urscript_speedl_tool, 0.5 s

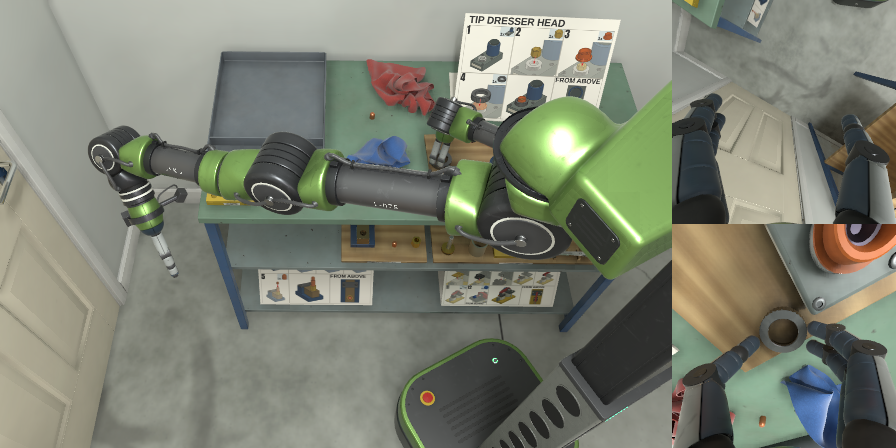R 299 1318 1037, 0 100 0, -44 0 -90, 52, tips 0 -36 145, 12 34 147, -12 32 147. L -357 1081 617, 0 100 0, 47 0 -88, 126, tips 0 75 145, 12 -74 147, -12 -74 147. Base. Camera 1369, 0 85 52, 100 0 0

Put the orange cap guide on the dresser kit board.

speedl(in_tool([0.095, 0.059, -0.095, -0.03, 0.00, -0.58]), a=5) # right
rq_move(172) # right
set_thumb([0.000, 0.008, 0.000]) # right
set_index([0.000, -0.005, 0.000]) # right
set_middle([0.000, -0.003, 0.000]) # right
speedl(in_tool([0.000, 0.000, 0.000, 0.00, 0.00, 0.00]), a=5) # left
rq_move(0) # left
set_thumb([0.000, 0.000, 0.000]) # left
set_index([0.000, 0.000, 0.000]) # left
set_middle([0.000, 0.000, 0.000]) # left
set_base([0.000, 0.000, 0.000])
